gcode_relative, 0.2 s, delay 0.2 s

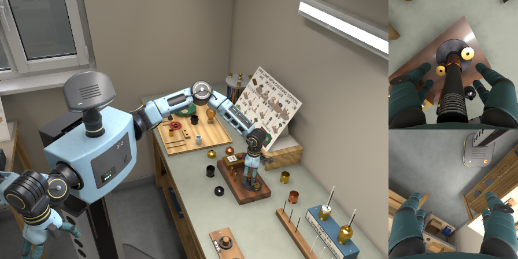R 271 -389 425, 0 0 -100, 0 100 0, 112, tips 19 -66 131, 19 66 131, -19 66 131, -19 -66 131. L 503 454 97, -1 1 -100, 24 -97 -2, 80, tips 19 48 131, 19 -48 131, -19 -48 131, -19 48 131. Base. Camera 835 -630 1175, -41 69 -59, 86 51 0

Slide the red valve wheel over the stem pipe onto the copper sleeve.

T2 G91 G1 X0.2 Y0.0 Z19.8 A0.0 B0.0 C0.0 S80.2
